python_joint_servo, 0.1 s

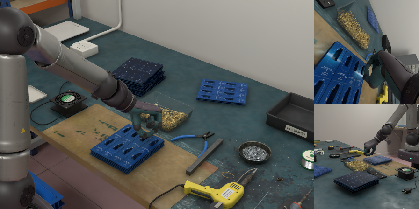R joints -19 17 -10 116 -63 28 61, 517 -12 41, -4 -39 -92, 99 -10 0, 0, tips 17 40 107, 19 51 108, 6 45 63, -10 43 56, -22 42 51. Torso joints 474. Base. Camera -263 -746 821, 63 57 -53, 67 -74 -1
arm.servo_j([-0.338, 0.290, -0.178, 2.031, -1.093, 0.493, 1.056])
arm.gripper.move(0.000)
arm.move_thumb(0.017, 0.040, 0.107)
arm.move_index(0.019, 0.051, 0.108)
arm.move_middle(0.006, 0.045, 0.063)
arm.move_ring(-0.010, 0.043, 0.056)
arm.move_little(-0.022, 0.042, 0.051)
torso.move(0.474)
base.move(0.000, 0.000, 0.000)

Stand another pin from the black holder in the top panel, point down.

arm.servo_j([-0.340, 0.290, -0.181, 2.037, -1.101, 0.490, 1.065])
arm.move_thumb(0.022, 0.061, 0.090)
arm.move_index(0.024, 0.030, 0.091)
arm.move_middle(0.006, 0.044, 0.063)
arm.move_ring(-0.010, 0.044, 0.055)
